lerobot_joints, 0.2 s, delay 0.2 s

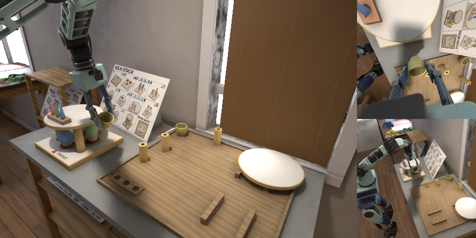R joints 34 56 71 115 -75 66 -22, 491 100 188, 16 -13 -98, 98 10 15, 54. Torso joints 427. Base. Camera 52 -542 539, 73 52 -44, 59 -81 2
{"j1.pos": 34.1, "j2.pos": 55.8, "j3.pos": 71.2, "j4.pos": 114.7, "j5.pos": -75.3, "j6.pos": 65.7, "j7.pos": -21.6, "grip.pos": 39, "t1.pos": 426.9, "forward.pos": 0.0, "left.pos": 0.0, "turn_left.pos": 0.0}

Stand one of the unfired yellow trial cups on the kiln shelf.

{"j1.pos": 11.0, "j2.pos": 56.0, "j3.pos": 66.1, "j4.pos": 103.0, "j5.pos": -75.7, "j6.pos": 82.6, "j7.pos": -26.7, "grip.pos": 27, "t1.pos": 427.0, "forward.pos": -0.1, "left.pos": -0.2, "turn_left.pos": 0.0}
